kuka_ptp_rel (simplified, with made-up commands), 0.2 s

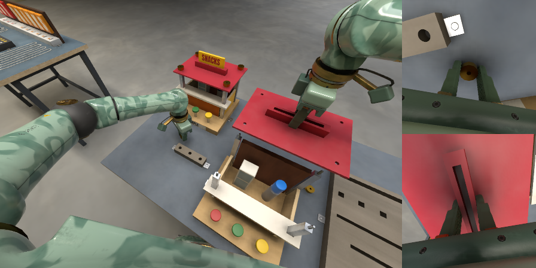R joints 112 42 -98 108 134 -107 31, 461 -177 283, 1 0 -100, -93 36 -1, 24. L joints 72 27 -87 72 96 -89 26, 539 177 14, 0 0 -100, 73 68 0, 27. Torso joints 317. Base. Camera 147 14 584, 59 12 -80, 19 -98 0

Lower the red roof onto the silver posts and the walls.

R: PTP_REL {A1 3.01, A2 0.01, A3 -0.47, A4 9.64, A5 1.23, A6 2.09, A7 8.18}
R: GRIP(0.5)
L: PTP_REL {A1 -0.01, A2 -0.01, A3 0.01, A4 -0.06, A5 0.01, A6 0.02, A7 -0.06}
L: GRIP(0.1)
